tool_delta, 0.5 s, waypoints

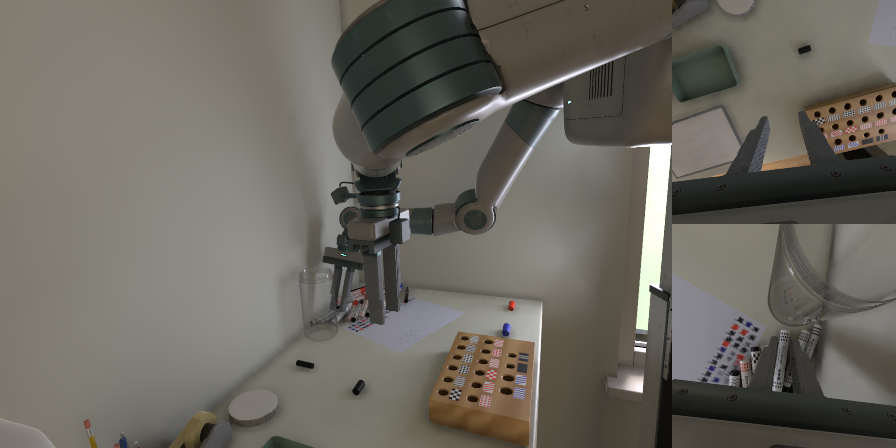R -32 481 1116, -25 94 -23, -88 -12 46, 20. L 61 292 650, 0 100 0, 57 0 82, 46. Base. Camera 530, -2 21 98, 100 8 0

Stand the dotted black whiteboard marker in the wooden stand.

R500500534500497500500 L500500500
